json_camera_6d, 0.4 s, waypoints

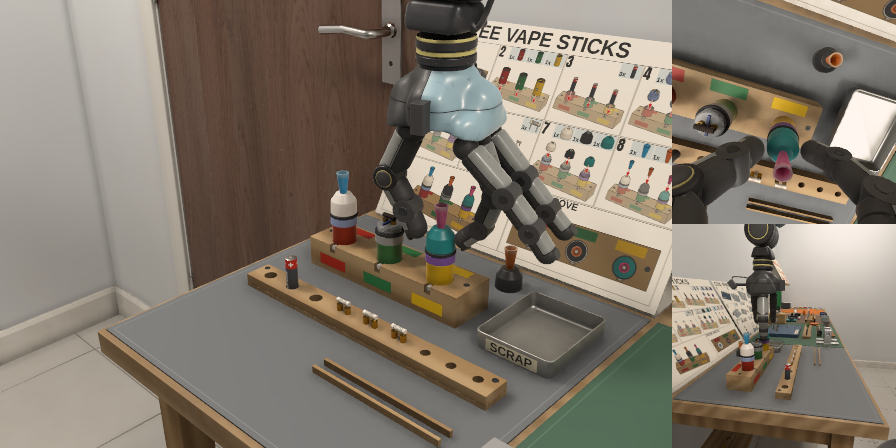R 114 2 816, 4 91 42, 85 19 -49, 34, tips 0 -31 175, 30 123 159, 0 26 177, -30 123 158. Camera 448, -3 -91 -42
{"arm": {"position": [0.114, 0.002, 0.816], "rotation": [0.527, -0.370, 0.765, 0.849, 0.191, -0.492], "gripper": 0.034, "thumb": [0.000, -0.031, 0.175], "index": [0.030, 0.123, 0.159], "middle": [0.000, 0.026, 0.177], "ring": [-0.030, 0.123, 0.158]}}

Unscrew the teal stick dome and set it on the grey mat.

{"arm": {"position": [0.113, 0.004, 0.816], "rotation": [0.527, -0.373, 0.764, 0.849, 0.191, -0.493], "gripper": 0.039, "thumb": [0.000, -0.032, 0.176], "index": [0.030, 0.125, 0.157], "middle": [0.000, 0.030, 0.178], "ring": [-0.030, 0.124, 0.157]}}
